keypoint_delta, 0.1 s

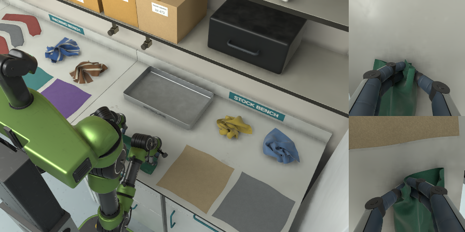R -113 1418 893, -1 100 -2, -60 -2 -80, 0, tips 0 -8 146, 12 8 147, -12 11 147. L -293 1419 1036, -2 100 -2, 58 3 81, 3, tips 0 9 146, 12 -11 147, -12 -13 147. Base. Camera 1437, -1 77 64, 100 1 0

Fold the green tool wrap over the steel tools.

R500501500503500504498500497t500506499i500493499m500493499 L500501500497500497503500504t500493499i500505500m500507499 B500500500
